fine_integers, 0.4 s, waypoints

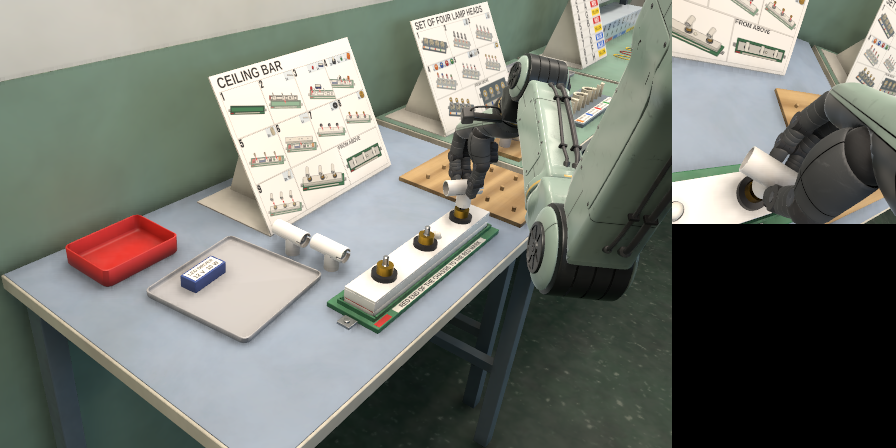R 428 -478 119, 0 1 -100, 73 -69 0, 22, tips 19 35 148, 31 76 150, 8 77 150, -14 51 67. Base. Camera 57 527 624, 47 -73 -50, -82 -57 7
42836,-47832,11914,-28793,-12439,-37,2170,1896,3549,14842,3058,7597,14989,841,7663,14972,-1372,5120,6709,0,0,0

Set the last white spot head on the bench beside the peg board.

42817,-47829,12234,-31106,-4511,4,710,2361,7082,13397,2781,5739,14341,713,5862,14151,-1370,5124,6701,-4,1,-4
